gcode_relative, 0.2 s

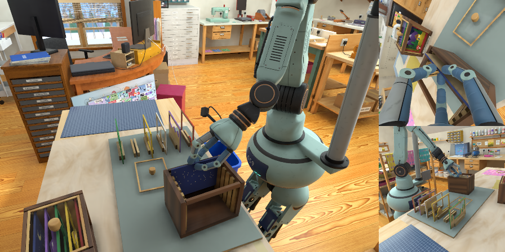R 425 178 1076, 74 3 -67, -67 -4 -74, 10, tips 0 -21 147, 10 2 146, -8 2 146. Base. Camera 635 644 1501, -32 -80 -52, -93 36 2

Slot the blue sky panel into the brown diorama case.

G91 G1 X0.1 Y-0.2 Z3.6 A0.0 B0.0 C0.0 S19.2
M100 (thumb) 0.0 -5.2 0.0
M100 (index) 4.3 2.9 -0.2
M100 (middle) -4.7 3.0 0.3
